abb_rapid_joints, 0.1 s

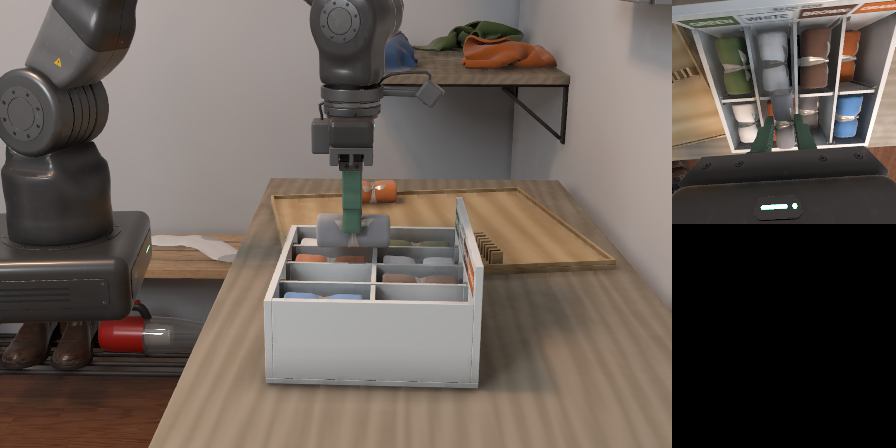R joints 27 35 90 1 55 -21, 454 -269 136, 1 1 -100, -11 -99 -1, 28. Torso joints 425. Base. Camera 363 -1267 419, 7 96 -28, 100 -7 0
MoveAbsJ [26.7,34.8,90.1,0.6,54.8,-20.5], vmax, fine, tool0;
g_MoveTo 27.9;
Set_torso [425.5];
Set_base [0.0,0.0,0.0];

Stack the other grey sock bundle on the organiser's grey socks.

MoveAbsJ [31.8,35.2,89.4,0.0,55.1,-24.3], vmax, fine, tool0;
g_MoveTo 14.9;
